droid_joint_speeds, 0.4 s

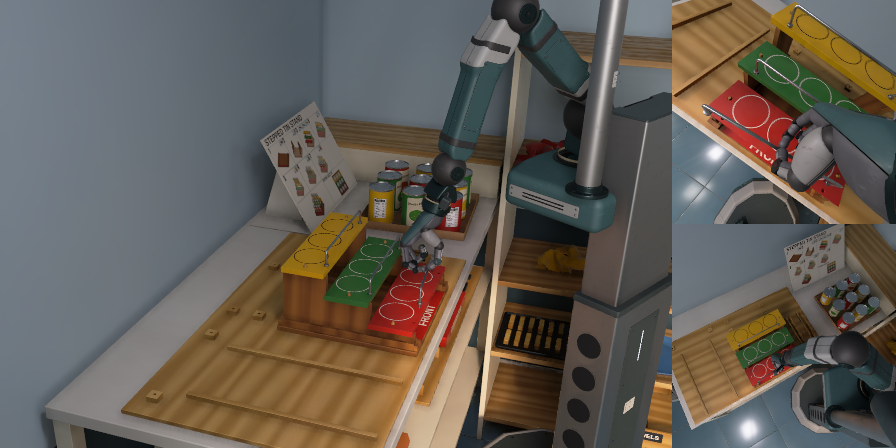R joints -71 36 128 -2 46, 163 410 130, -46 -1 -89, 77 49 -41, 0, tips 18 38 106, 20 53 108, 7 45 62. Torso joints 805. Base. Camera -896 1641 969, 68 -61 -41, -67 -75 1

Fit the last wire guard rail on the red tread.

[0.03, 0.00, 0.00, 0.05, 0.14, 1.00, 0.000, 0.000, 0.000, 0.000, 0.000, 0.000, 0.000, 0.000, 0.000, 0.000, 0.000, 0.000, 0.000]
